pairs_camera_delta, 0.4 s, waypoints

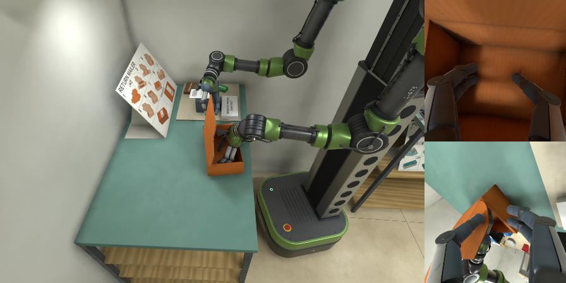R -8 -132 1063, 4 99 13, 54 -13 83, 40, tips 0 -29 146, 12 28 147, -12 28 147. L 37 57 997, -46 69 56, -11 -67 73, 59, tips 0 39 146, 12 -38 147, -12 -38 147. Base. Camera 1646, -2 -69 -73

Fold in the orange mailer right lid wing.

R: position x=+22 y=+20 z=-35 rotation rx=+2.3 ry=-9.4 rz=+9.8 grip=-1 thumb thumb_x=+0 thumb_y=+0 thumb_z=+0 index index_x=+0 index_y=+0 index_z=+0 middle middle_x=+0 middle_y=+0 middle_z=+0 | L: position x=+2 y=+9 z=+9 rotation rx=-0.2 ry=+0.5 rz=-0.5 grip=+6 thumb thumb_x=+0 thumb_y=+7 thumb_z=+1 index index_x=+0 index_y=+0 index_z=+0 middle middle_x=+0 middle_y=+2 middle_z=+2 | base forward=+0 left=+0 turn_left=+0.0
